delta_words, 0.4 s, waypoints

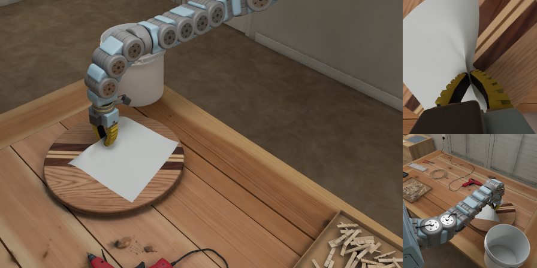R -276 903 965, -4 100 -7, -84 0 55, 3. Base. Camera 979, 3 66 75, 100 -4 0

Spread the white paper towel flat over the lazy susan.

R left 26 down 31 away 14 tipleft 1 open 2 B500500500
